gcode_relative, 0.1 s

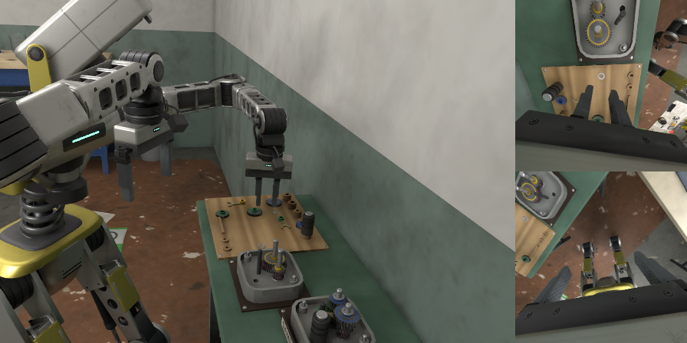R 289 -38 288, 0 0 -100, 0 -100 0, 110. L 431 246 147, 0 -1 -100, -94 -33 0, 29. Base. Camera 719 -609 621, -32 86 -40, 93 37 5

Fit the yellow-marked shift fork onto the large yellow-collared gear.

T2 G91 G1 X-15.0 Y20.2 Z-10.5 A0.1 B0.0 C-5.9 S28.5
